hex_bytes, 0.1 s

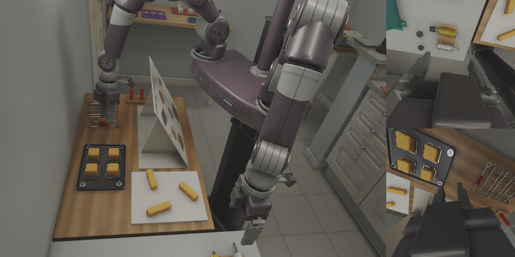R -224 687 892, -3 99 -12, -66 7 75, 32. L 214 596 422, 0 100 1, -16 -1 99, 94. Base. Camera 822, 10 61 79, 99 -15 0

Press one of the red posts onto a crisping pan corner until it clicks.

7328C67DB822827720A8D8008057FE800800800000800800800
